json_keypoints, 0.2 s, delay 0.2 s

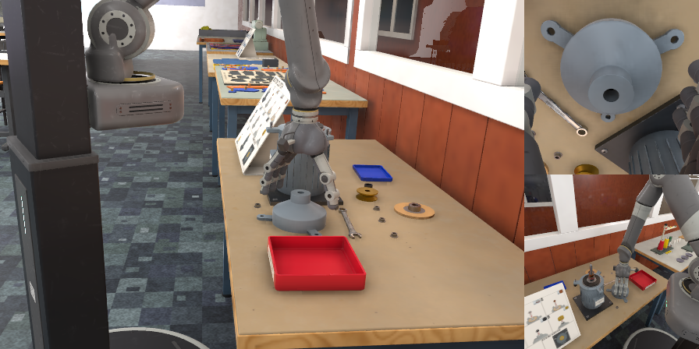R 427 -159 80, 2 1 -100, -30 95 0, 152, tips 0 -89 176, 30 87 178, 0 87 178, -30 86 178. Base. Camera -317 -1035 488, 55 77 -31, 82 -57 4
{"arm": {"points": [424.3, -159.5, 199.6, 452.4, -240.8, 79.4, 400.6, -76.4, 79.7], "thumb": [0.0, -89.1, 176.1], "index": [30.3, 86.8, 178.1], "middle": [0.0, 87.1, 177.7], "ring": [-30.3, 86.3, 178.1]}, "base": [0.0, 0.0, 0.000]}

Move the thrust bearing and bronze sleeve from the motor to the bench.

{"arm": {"points": [424.7, -160.1, 213.9, 452.4, -241.1, 93.5, 400.7, -76.8, 94.3], "thumb": [0.0, -89.7, 176.0], "index": [30.3, 86.2, 178.2], "middle": [0.0, 87.4, 177.8], "ring": [-30.3, 86.1, 178.3]}}
